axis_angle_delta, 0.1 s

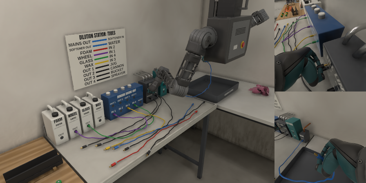R 323 -394 275, -22 41 -89, 97 10 -20, 1, tips 21 36 106, 19 59 107, 6 46 63, -10 44 56. L 489 185 103, 39 -31 -87, 0 -94 33, 1, tips 18 -35 105, 19 -57 107, 7 -45 63, -10 -44 56. Base. Camera -599 1339 789, 68 -62 -39, -68 -73 -3

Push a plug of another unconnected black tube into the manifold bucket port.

right position: 0.1 0.0 0.0; rotation: -0.56 -0.83 -0.07 0.1; gripper: 0.0; thumb: 0.0 0.9 -0.4; index: 0.1 -1.0 -0.6; middle: 0.0 0.0 0.0; ring: 0.0 0.0 -0.1
left position: 0.9 0.0 0.7; rotation: -0.60 -0.79 0.09 0.1; gripper: 0.0; thumb: 0.4 -2.0 -1.1; index: 0.4 1.9 -1.2; middle: 0.0 0.0 0.0; ring: 0.0 0.0 0.0
base: 0.0 0.0 0.0
